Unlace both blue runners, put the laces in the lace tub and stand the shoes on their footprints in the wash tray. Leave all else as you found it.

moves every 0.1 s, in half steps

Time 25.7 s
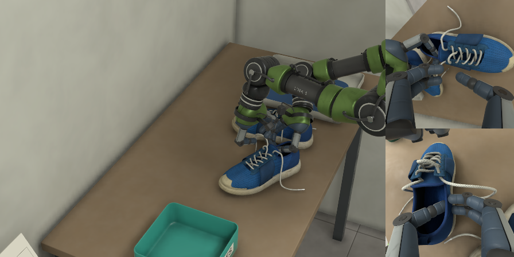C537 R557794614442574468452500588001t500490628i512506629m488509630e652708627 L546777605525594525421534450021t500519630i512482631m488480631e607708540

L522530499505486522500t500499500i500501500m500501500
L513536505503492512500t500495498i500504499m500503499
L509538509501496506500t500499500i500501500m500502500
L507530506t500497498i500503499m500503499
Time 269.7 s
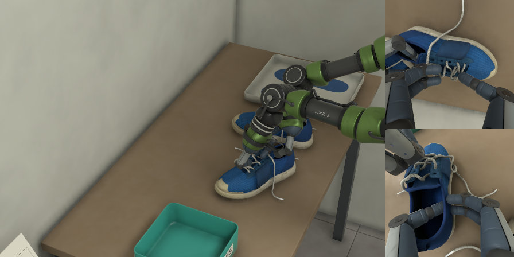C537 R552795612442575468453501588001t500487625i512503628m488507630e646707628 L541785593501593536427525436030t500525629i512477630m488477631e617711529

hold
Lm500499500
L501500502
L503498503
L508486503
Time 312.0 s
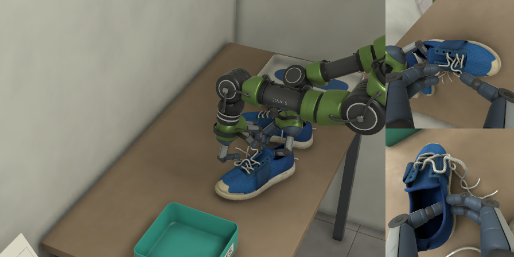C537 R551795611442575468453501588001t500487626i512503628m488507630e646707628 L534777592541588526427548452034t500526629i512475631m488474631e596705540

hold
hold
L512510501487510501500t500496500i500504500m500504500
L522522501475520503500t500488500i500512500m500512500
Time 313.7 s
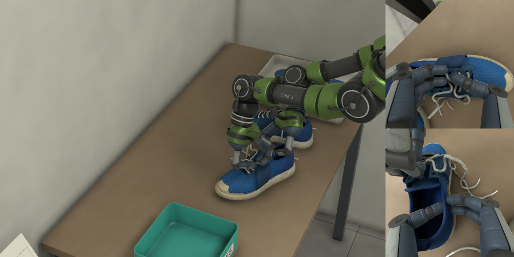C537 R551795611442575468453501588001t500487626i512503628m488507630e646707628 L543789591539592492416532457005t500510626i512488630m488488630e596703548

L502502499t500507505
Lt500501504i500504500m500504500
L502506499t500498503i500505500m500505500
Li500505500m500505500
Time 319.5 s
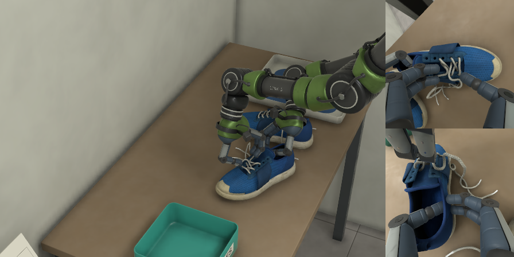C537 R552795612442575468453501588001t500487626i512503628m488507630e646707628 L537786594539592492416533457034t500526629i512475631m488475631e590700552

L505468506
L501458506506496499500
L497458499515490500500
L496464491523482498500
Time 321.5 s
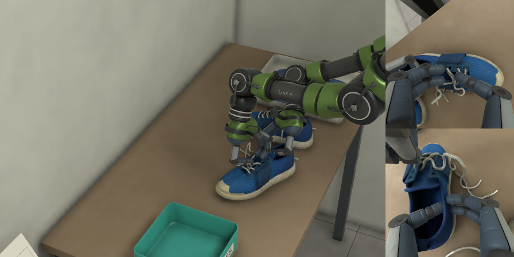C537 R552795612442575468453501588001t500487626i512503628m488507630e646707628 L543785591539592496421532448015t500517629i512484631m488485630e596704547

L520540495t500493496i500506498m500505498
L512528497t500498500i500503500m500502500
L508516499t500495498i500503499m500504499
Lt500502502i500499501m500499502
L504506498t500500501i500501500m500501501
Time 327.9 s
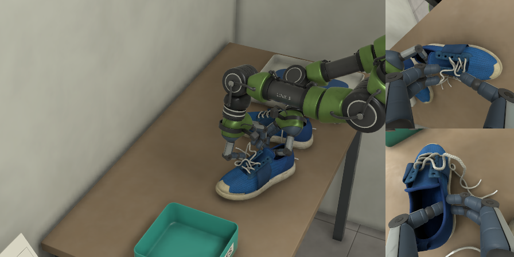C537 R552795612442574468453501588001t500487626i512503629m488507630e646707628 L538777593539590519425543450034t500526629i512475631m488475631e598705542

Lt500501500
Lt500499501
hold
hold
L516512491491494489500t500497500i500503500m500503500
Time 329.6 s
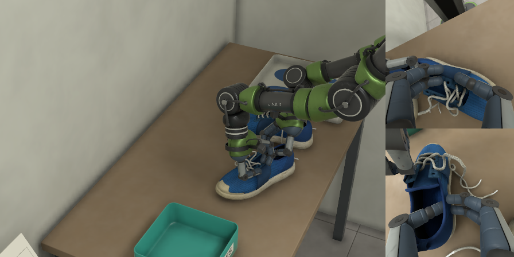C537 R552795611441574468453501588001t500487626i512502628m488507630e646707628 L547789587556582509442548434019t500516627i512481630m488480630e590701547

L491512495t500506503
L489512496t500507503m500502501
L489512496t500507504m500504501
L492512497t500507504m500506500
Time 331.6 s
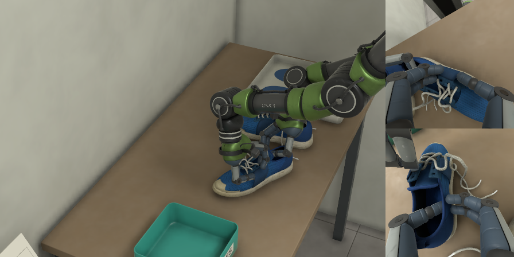C537 R551795611441574469454500589001t500486627i512502628m488508630e646707628 L543791586557582510441549435028t500521630i512482631m488470634e586699548

Lm500530487
Lm500531486
Lm500531485
L497510493m500532483
L497510493m500533482
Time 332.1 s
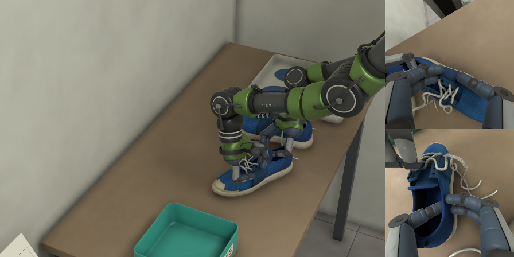C537 R551795611440574469454499589002t500486627i512502628m488508631e646707628 L543790586557582510441549435026t500520629i512482631m488472634e586699548

L504506494m500533481
L510504498497498503500m500534480
L515502500m500534479
Ri500494496m500488492 L515500500499500503500m500532479
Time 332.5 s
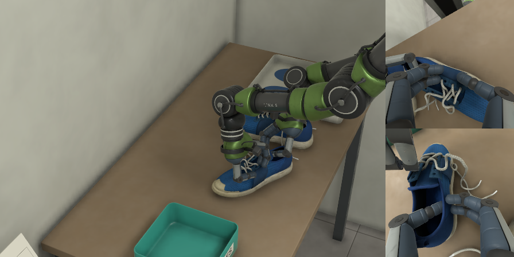C537 R551795611440574469454500589001t500486627i512502628m488508631e647707628 L544790587556582510441548435023t500521629i512482631m488478632e588700548

L511502495m500529479
Lm500500501
Lm500481513
Lm500477516
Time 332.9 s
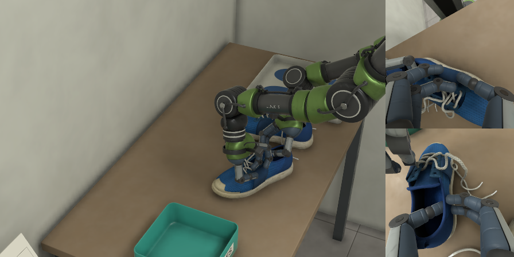C537 R551795611441574469453500588000t500487626i512502628m488507630e647707628 L545790587556583510441548435012t500520629i512482631m488500620e590701547

R503498501 Lm500481511
hold
Lm500494503
R502500499 Lm500494503
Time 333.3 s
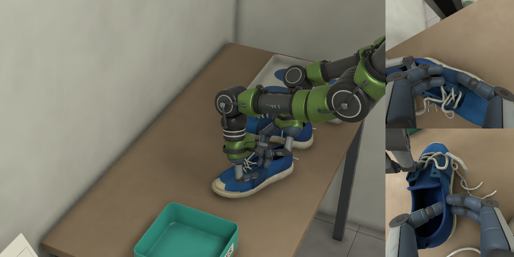C537 R551795612441574469453500588000t500487626i512502628m488507630e647707628 L545790587556583510441548435020t500520629i512482631m488485629e590702547

Lm500494503
Lt500502500i500497500m500491503
R505508498 L505498502500502500500
R509514496502498504500 L506494504502504499500m500490504
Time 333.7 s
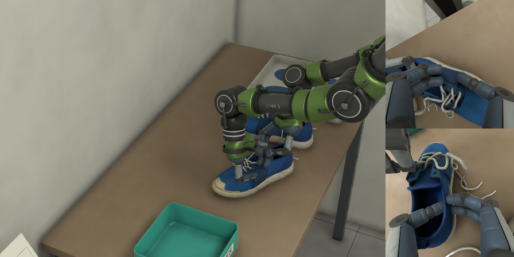C537 R551795612441575468453501588001t500487626i512502628m488508630e647707628 L545790587555583510441548435024t500521629i512480631m488481629e590702547

R509514496 L501492508504508500500i500499500m500491504
L493494510507510501500
L493498508507510501500m500498501
Lm500503499
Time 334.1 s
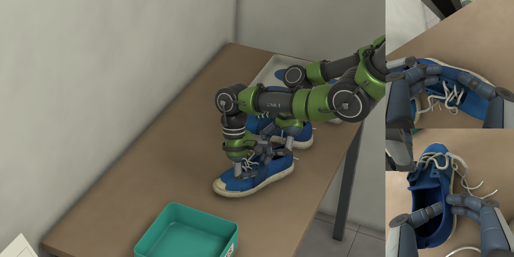C537 R552795612442574468453502588001t500487627i512503628m488508630e646707628 L545789588556582510438549439029t500522629i512479631m488473633e590702547

Ri500493495 Lm500505498
Lm500505498
L500500500t500501501
hold
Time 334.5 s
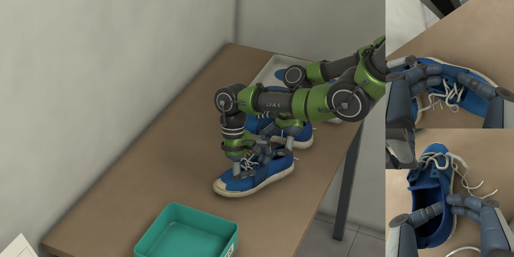C537 R552795612442574467453502588001t500487627i512503628m488508630e646707628 L544789588556582510437550441026t500521629i512479631m488478631e590701547

L502502499
L503506497500502500500t500501501
L503508497
L502510495t500502502
L502512495499502498500
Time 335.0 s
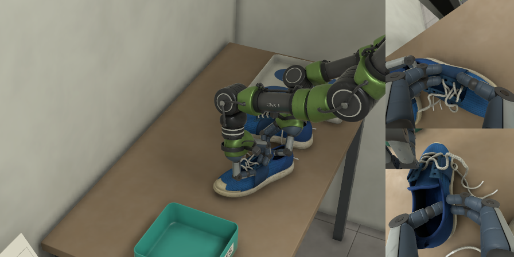C537 R552795612442574467453502588001t500487627i512503628m488508630e646707628 L544789588556583510436550441024t500520628i512479631m488479631e589701547

L500512496
L498512495t500505503
L496512495t500506503
L496512495t500508504
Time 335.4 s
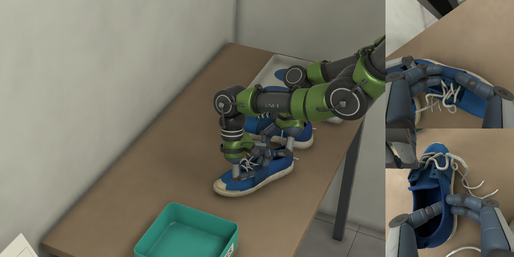C537 R552795611442574468452501588001t500487627i512503628m488508630e646707628 L544790587556582509436550442022t500518628i512479631m488478631e588701547

L494512496t500509505
L493512494t500510505
L493510494t500501500m500504500
L494510496t500497498m500506500
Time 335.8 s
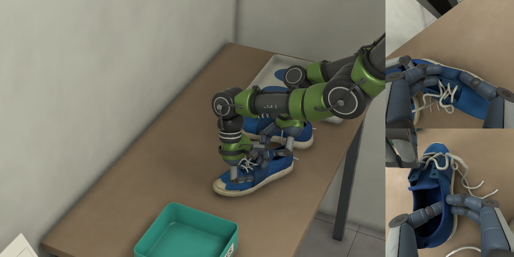C537 R552795611442575468453501588001t500487627i512503628m488508630e646707628 L543791586556582509436551442033t500526632i512479631m488473630e587700548

Lm500509500
Lm500511500
Lm500512499
L500508500498498501500m500514499
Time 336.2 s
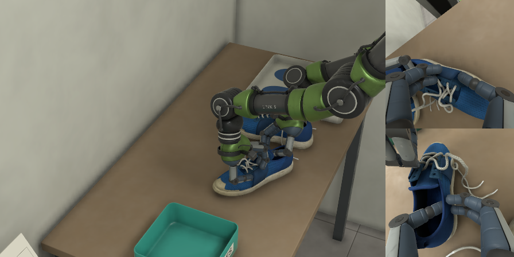C537 R552795611442575468453501588001t500487627i512503628m488508630e646706628 L542791586557582510436551443030t500523630i512479631m488472631e586700548

Lm500515499
Lm500516498
Lm500517497
L498510496m500517497
L496512495m500518496
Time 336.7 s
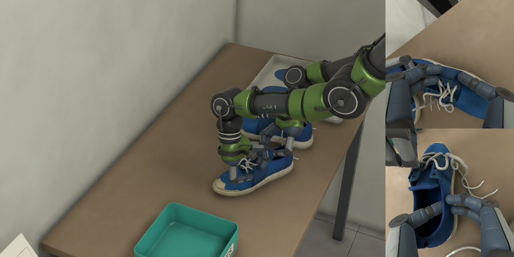C537 R552795611442575468453502588001t500487627i512502628m488508630e646706628 L542791586557582510436551443030t500523630i512479631m488473632e587700548

Lm500519496
L495514494m500520495
L493514494m500521494
L492516493m500523493
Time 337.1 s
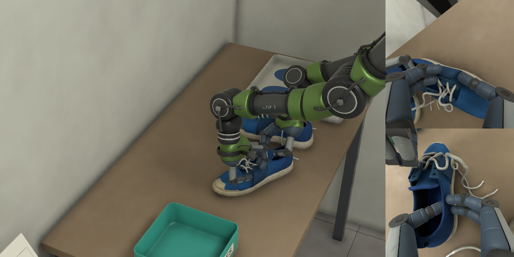C537 R552795611442575468453502588001t500487627i512502628m488508630e646706628 L542791586557582510436552443030t500523630i512479631m488472633e586700548

Lm500524492
Lm500525491
Lm500527490
Lm500528490
Lm500529489
Lm500530488
L498512496t500501500i500498500m500528487
L505508498m500529487
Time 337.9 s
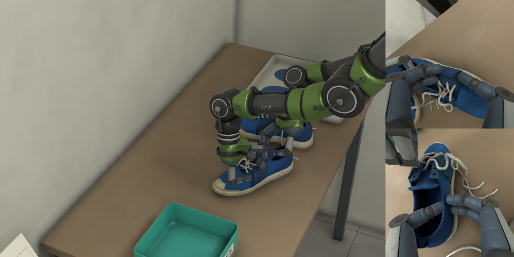C537 R552795611442575468453501588001t500486627i512502628m488508630e646706628 L542791586557582511436552443030t500523630i512479631m488472633e586699548

L512502501m500529486
L514496502m500528486
L516490502
L516482502m500523487
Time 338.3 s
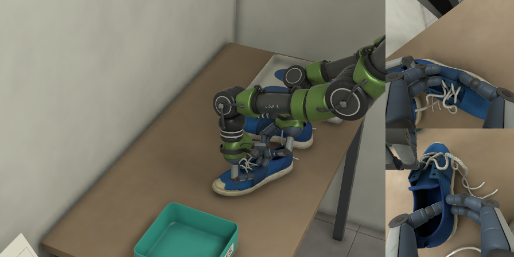C537 R552795611442575468453502588001t500486627i512502628m488508630e646707628 L544790587556582510436551443029t500525630i512477631m488482629e589701547

L513480501t500499499m500519488
L512484501t500498499m500499501
Lm500484509
Lm500481511
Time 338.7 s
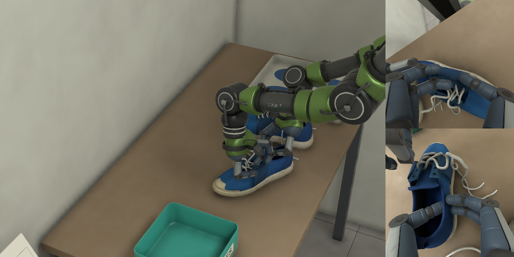C537 R552795612442574468453501588001t500487626i512502627m488508630e646707628 L545788587556582509436550442022t500524630i512477631m488494623e591702546

R505512498 Lm500483507
hold
hold
hold
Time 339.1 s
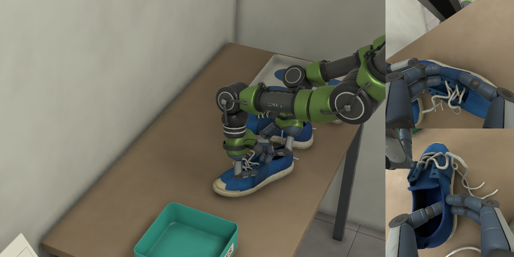C537 R552795612442575467453502588001t500487626i512502627m488508630e646707628 L545788588556582509436550442030t500524629i512477631m488478630e591702546

L500500500
L498500501
hold
hold
hold
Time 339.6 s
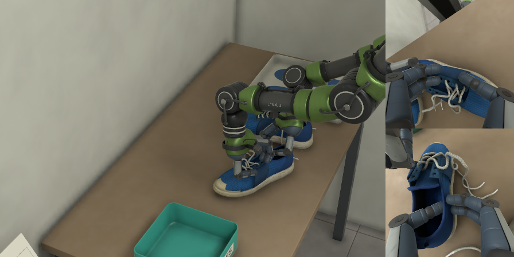C537 R552795612442575467453502588001t500487626i512503627m488508630e646707628 L545788588556582509436550442030t500524629i512477631m488477630e591702546

hold
L490486507508504507500t500502500i500498500m500498501
R504514498 L480470514517506514500
R504516498 L470458520523510522500
R504518498 L468454521526510523500m500499500
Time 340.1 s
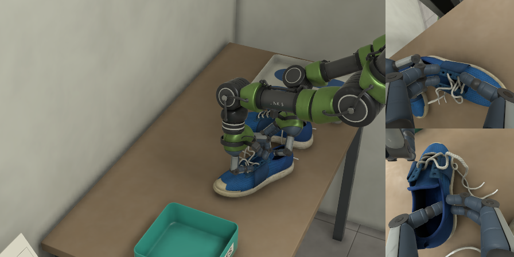C537 R552795612442574467452502588001t500487626i512503627m488508630e646706628 L543785589553584512433550445033t500525630i512476631m488476631e593704544

R504520498 L467452524527510525500
L467456524526510523500
R504520498 L475468518519506518500
hold
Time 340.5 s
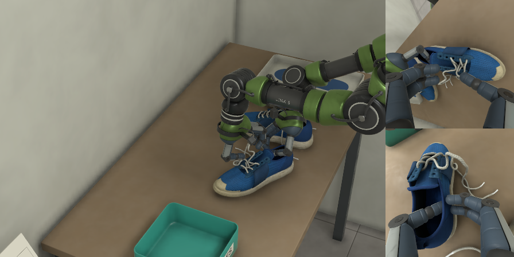C537 R552795612442574467452502588001t500486627i512502627m488508630e645706628 L538778593542588522423547456034t500526630i512475631m488475631e598706540

R505520498 L494492505
hold
hold
R505520498
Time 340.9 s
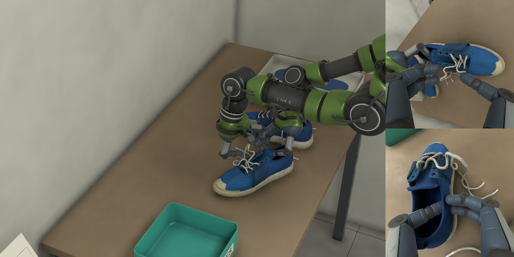C537 R552795612442575467452502588001t500486626i512502627m488508630e645706628 L536777594540588524422547458034t500526630i512475631m488475631e598706540

L505508498494504501500t500492500i500509500m500509500
L514520496480512505500t500498499i500502499m500502499
L520532495468518506500t500492497i500506498m500506498
L522538495460522509500t500495500i500505500m500505500
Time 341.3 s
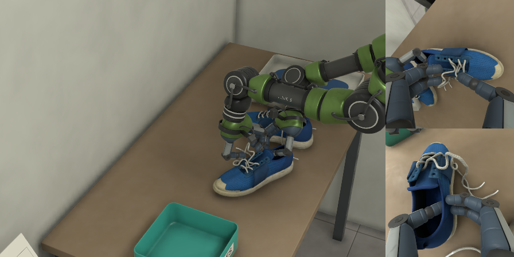C537 R552795612442575467452502588001t500486626i512502627m488508630e645706628 L538780593539591512418541459023t500520628i512480630m488480630e598706542

L523540496462522508500t500496501m500504501
L524542496470518507500t500497502i500504501m500504501
L522542495480512505500t500499500i500501500m500501500
L520544495t500492496i500506497m500506497
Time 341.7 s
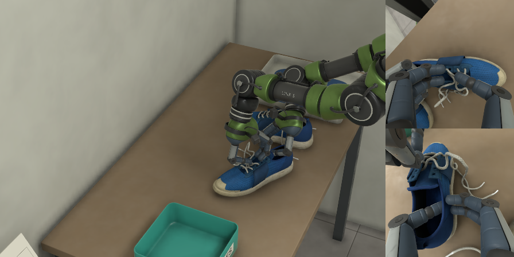C537 R552795612442575467452502588001t500486626i512502627m488508630e645706628 L542787592536593494413531461015t500516629i512484631m488484631e597704546

L515538495t500497500i500503500m500503500
Lt500495498i500504499m500504499
Lt500502502i500500501m500500501
Lm500499502
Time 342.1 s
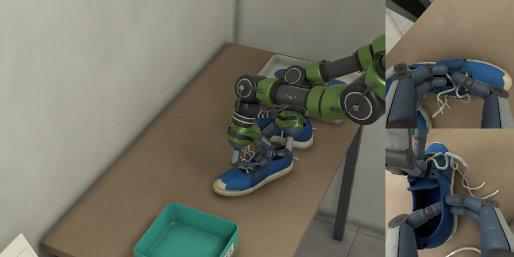C537 R552795612442574467452502588001t500486627i512502627m488508629e645706628 L543790592535593493413530461007t500512628i512488630m488488629e598704547

hold
Lt500503503m500498503
Lt500504503
Lt500499502i500504500m500503501
Lt500497502m500505500
Li500505501
Lt500496501i500505500m500506499
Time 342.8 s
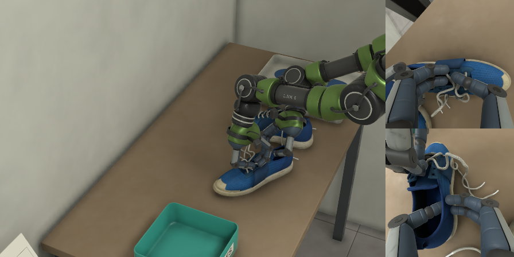C537 R552795612442575467452502588001t500486627i512502627m488508629e645706628 L542790592535593493413530461003t500511629i512490630m488490631e597704547

Lt500496501i500505500m500505500
Lt500501501i500505500m500505500
Li500505500m500505500
Li500505500m500506499
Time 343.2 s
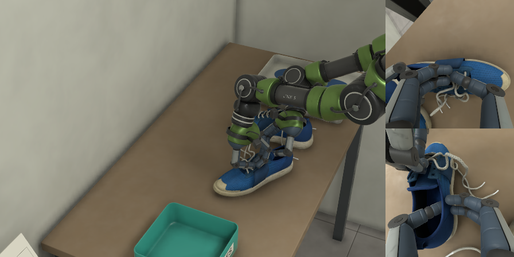C537 R552795612442575467452502588001t500486627i512502627m488508629e645706628 L542790592535593493413530461000t500509629i512496631m488495631e597704547

R504518498504502505500 Lt500496498i500502498m500503497
hold
L505504498
L505502498t500495499m500502499
L505502498
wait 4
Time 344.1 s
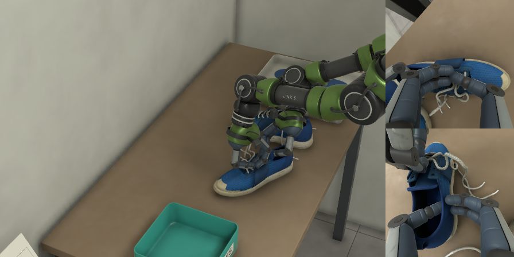C537 R552795612442575467452502588002t500486627i512502627m488508629e645706628 L542790592535593493413530461000t500509629i512498629m488496631e597704547

L508502499
L508500499
L508498499
L510496498
L510496498
L513494499
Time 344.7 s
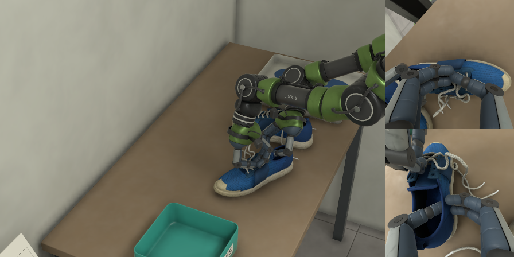C537 R552795612442575467452502588001t500486627i512502627m488508630e645706628 L543789591536593493413530461000t500508629i512498629m488497630e598704547

L508494499t500496498i500501500
L506496499i500502499m500503498
L508496499t500495497
Li500503499m500504498
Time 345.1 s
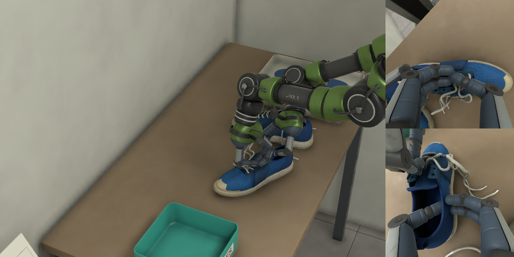C537 R552795612442575467452502588002t500486627i512502627m488508630e645706628 L544789592536593493413530461000t500507629i512498629m488497630e599705546

L508498499t500494497
Lt500494496i500503498
Lt500493496i500504498m500504497
Lm500505497
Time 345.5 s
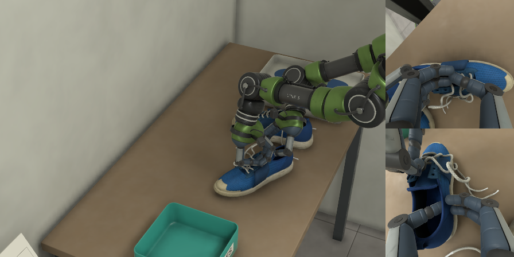C537 R552795612442575467452502588001t500486627i512502627m488508630e645706628 L545788592536593493413530461000t500506629i512499629m488498630e600705546

Lt500493496i500504498
Lt500492495m500506496
Li500505497
Lt500491494m500507496
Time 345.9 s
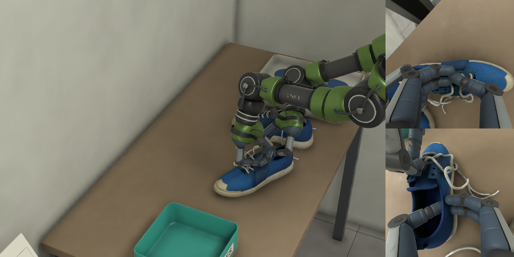C537 R552795612442575467452502588002t500486627i512502627m488508630e645706628 L545788592536593493413530461000t500506628i512499629m488498630e600705546

hold
Lt500490494i500505497m500508495
Lt500490493i500506497
Li500505497
Lt500498496i500497499m500500497
Lt500511500i500488500m500486500
Lt500519501i500477501m500480500
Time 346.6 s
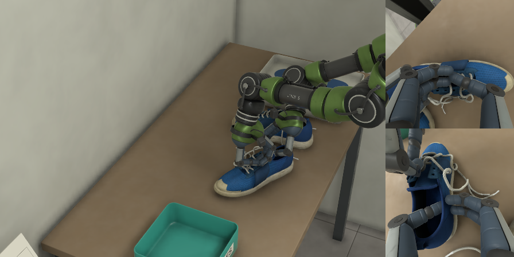C537 R552795612442575467452502588001t500486627i512502627m488508630e645706628 L545788592536593493413530461000t500510627i512494628m488493629e600705546

Lt500520502i500480502m500481501
Lt500513502i500484502m500486501
Lt500505501m500490501
Lt500501500m500492501
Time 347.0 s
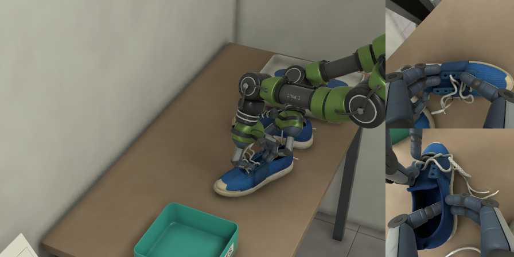C537 R552795612442575467452502588001t500486626i512502627m488508630e645706628 L545788591536593493413530461033t500526630i512476630m488476630e600705546

Lm500494501
L504502498
L506500499
L508486503m500497502
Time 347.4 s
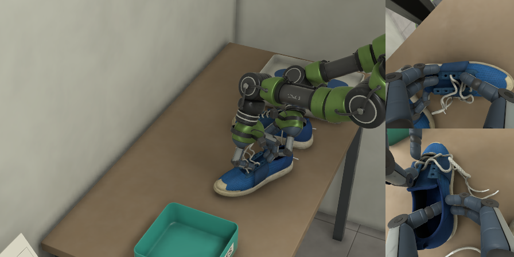C537 R552795612442575467452502588001t500486627i512502627m488508630e645706628 L546788591536593493413530461035t500526629i512475631m488474630e600705545

L505470506502498499500m500498502
L493458510506496499500
L480454509514492498500m500502500
R505518496 L468460506524486496500m500503499
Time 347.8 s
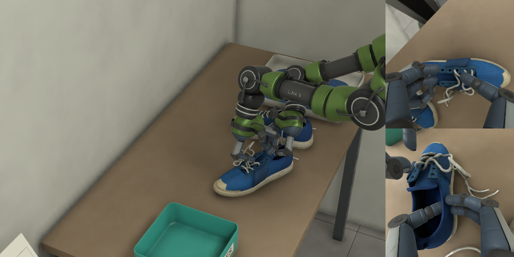C537 R552795612442575467453502588002t500486626i512502627m488508630e645706628 L544782593536593498414533460036t500526629i512475631m488472631e601706544

L459466501532482494500m500503499
L454472501538478492500
L456476500536478493500
L469484499526484495500
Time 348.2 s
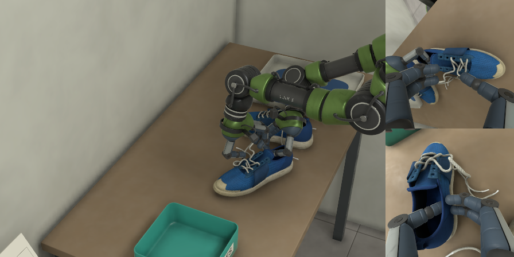C537 R552795612442575467453502588002t500486626i512502627m488508630e645706628 L538778594539590520421544458035t500526629i512475631m488474631e599706541

hold
hold
hold
hold
L509514500486508502500t500495500i500505500m500505500
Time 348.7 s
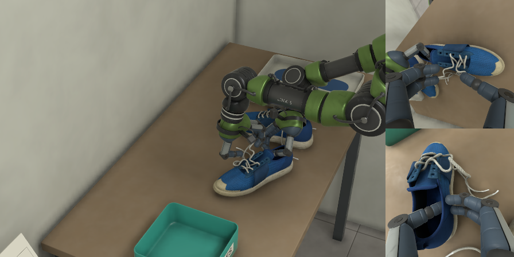C537 R552795612442575467453502588001t500486626i512502627m488508630e645706628 L536777594539589525422546458034t500526629i512475631m488474631e599706540

L517526499470514502500t500488500i500512500m500512500
L523536498460520503500m500512500
L525540497456520504500t500496498i500504499m500503499
L526542495460518505500t500498500i500503500m500502500
